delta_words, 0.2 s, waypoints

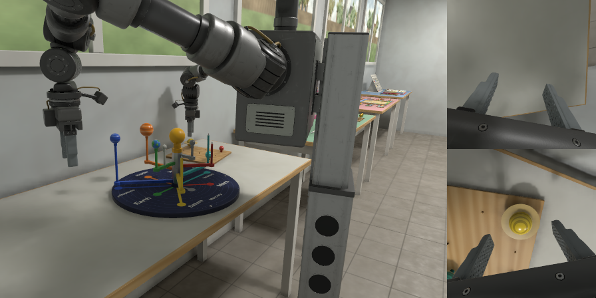R -154 378 1709, 0 100 0, 1 0 100, 84. L -350 238 767, 0 100 0, 54 0 -84, 65. Base. Camera 469, 1 26 97, 100 -3 0

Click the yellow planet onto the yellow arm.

R down 13 near 1 L right 0 B500500500
